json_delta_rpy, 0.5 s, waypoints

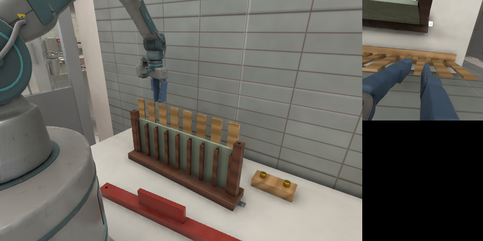R 569 393 233, 0 -1 -100, -9 100 -1, 25. Base. Camera 102 -425 534, 54 74 -40, 80 -60 0

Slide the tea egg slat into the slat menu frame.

{"arm": {"position": {"x": 8.2, "y": 2.1, "z": -3.6}, "rotation": {"roll": 0.3, "pitch": 0.1, "yaw": 43.0}}, "base": {"forward": 0.0, "left": 0.1, "turn_left": 0.0}}
